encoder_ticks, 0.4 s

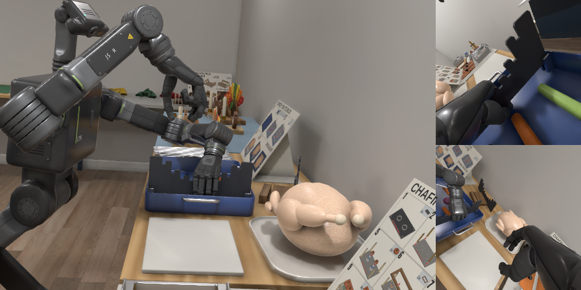R joints 113 67 -64 107 99 -93 19, 421 -293 1181, 0 1 -100, 90 43 0, 32, tips 15 23 124, 24 70 125, 7 70 125, -10 41 66, -22 39 59. L joints 70 28 -67 92 98 -70 -43, 446 2 882, -4 -8 -100, 14 99 -9, 0, tips 13 -54 119, 18 -57 126, 5 -40 117, -12 -45 119, -28 -54 108. Torso joints 253. Base. Camera 574 -1347 1349, -6 98 -21, 99 8 8
3330,2809,1323,3264,3175,988,2269,32,15,23,124,24,70,125,7,70,125,-10,41,66,-22,39,59,2845,2370,1287,3098,3158,1251,1563,0,13,-54,119,18,-57,126,5,-40,117,-12,-45,119,-28,-54,108,253,0,0,2048

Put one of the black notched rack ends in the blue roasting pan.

3330,2809,1323,3265,3175,988,2270,32,15,22,124,24,70,125,7,70,125,-10,41,65,-22,39,59,2841,2371,1287,3098,3156,1254,1561,0,13,-53,119,18,-57,126,5,-40,117,-12,-46,120,-27,-54,108,253,0,0,2048
